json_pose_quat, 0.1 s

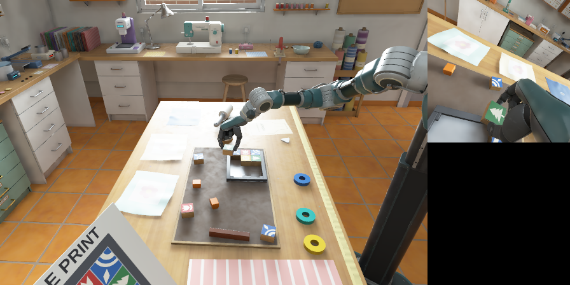R 242 -626 90, 16 6 -98, 37 -93 1, 22, tips 16 22 124, 15 71 126, 6 45 63, -10 43 56, -22 42 51. Base. Camera 1010 -97 702, -66 -52 -54, -61 79 -2
{"arm": {"position": [0.242, -0.626, 0.090], "rotation": [0.012, -0.978, -0.190, -0.086], "gripper": 0.022, "thumb": [0.016, 0.022, 0.124], "index": [0.015, 0.071, 0.126], "middle": [0.006, 0.045, 0.063], "ring": [-0.010, 0.043, 0.056], "little": [-0.022, 0.042, 0.051]}, "base": [0.000, 0.000, 0.000]}

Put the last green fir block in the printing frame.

{"arm": {"position": [0.243, -0.621, 0.090], "rotation": [0.008, -0.991, -0.104, -0.086], "gripper": 0.007, "thumb": [0.017, 0.036, 0.121], "index": [0.017, 0.056, 0.122], "middle": [0.006, 0.044, 0.063], "ring": [-0.010, 0.044, 0.055], "little": [-0.021, 0.042, 0.051]}}
